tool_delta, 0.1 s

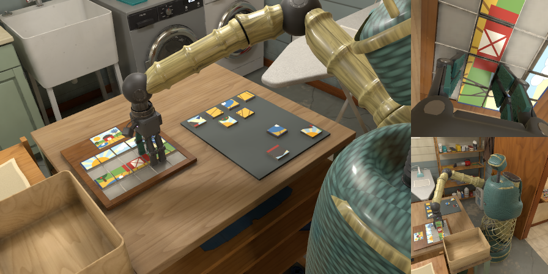R -232 760 963, 0 100 0, -61 0 79, 62. Base. Camera 794, -5 59 80, 100 8 0

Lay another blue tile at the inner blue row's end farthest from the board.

R497500492500500497500 B500500500
